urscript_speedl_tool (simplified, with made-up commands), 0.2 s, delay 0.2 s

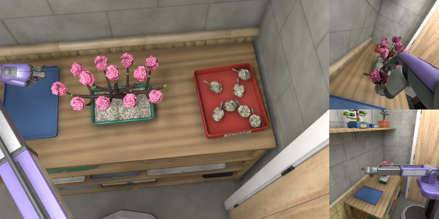R -459 1064 589, 25 93 28, 97 -23 -9, 41, tips 15 16 122, 24 71 123, 6 74 123, -8 28 65, -17 31 57. Base. Camera 2053, 0 92 39, 100 0 0

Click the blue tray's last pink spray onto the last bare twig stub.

speedl(in_tool([0.087, 0.255, -0.095, 0.21, -0.40, -0.27]), a=5)
rq_move(182)
set_thumb([0.000, 0.000, 0.000])
set_index([0.000, 0.000, 0.000])
set_middle([0.000, 0.000, 0.000])
set_ring([0.000, 0.000, 0.000])
set_little([0.000, 0.000, 0.000])
set_base([0.000, 0.000, 0.00])
